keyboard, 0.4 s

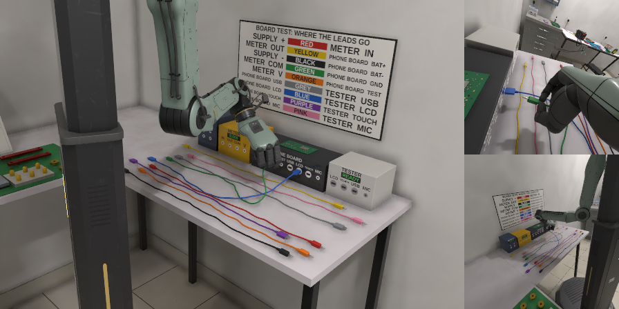R 138 569 1310, 23 97 11, 43 0 -90, 0, tips 22 43 129, 25 63 131, 8 53 82, -13 50 72. Base. Camera 643, 1 38 93, 100 -3 0

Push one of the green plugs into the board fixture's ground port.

> a23 f25 w43 q10 l1
